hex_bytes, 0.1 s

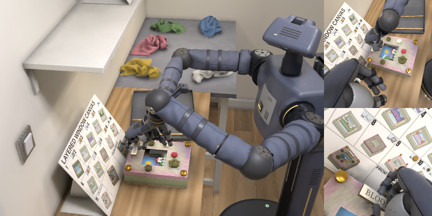R -127 1065 1186, 1 100 -1, -99 1 15, 9, tips 18 30 106, 18 63 108, 6 45 63, -10 42 56, -22 42 51. L 4 820 951, 38 92 -9, 56 -30 -77, 4, tips 15 -37 125, 24 -56 125, 6 -56 125, -10 -40 67, -22 -39 60. Base. Camera 1165, -1 59 81, 100 2 0

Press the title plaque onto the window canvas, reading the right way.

800800800800800800FFF800800800800800800800800800800800800800800800800800800800800800F4D800800800800800800800800800800800800800800800800800800
